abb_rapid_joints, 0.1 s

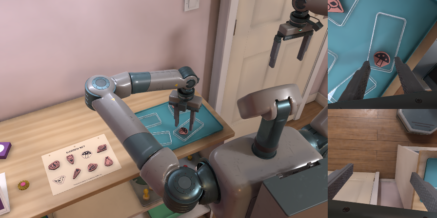R joints -8 134 23 108 135 -86 29, 455 -396 316, 0 0 -100, 0 100 0, 128. L joints 104 22 -99 116 -80 81 48, 493 36 62, 0 0 -100, -70 -72 0, 55. Torso joints 579. Base. Camera -389 473 1073, 68 -27 -68, -37 -93 0
T_ROB_R: MoveAbsJ [-8.1,134.5,23.2,107.5,135.0,-85.9,28.7], vmax, fine, tool0;
T_ROB_R: g_MoveTo 128.0;
T_ROB_L: MoveAbsJ [103.7,22.2,-98.7,115.7,-80.0,81.5,47.6], vmax, fine, tool0;
T_ROB_L: g_MoveTo 54.8;
Set_torso [579.5];
Set_base [0.0,0.0,0.0];

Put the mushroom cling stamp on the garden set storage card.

T_ROB_L: MoveAbsJ [102.9,22.0,-99.1,115.8,-81.0,81.1,46.9], vmax, fine, tool0;
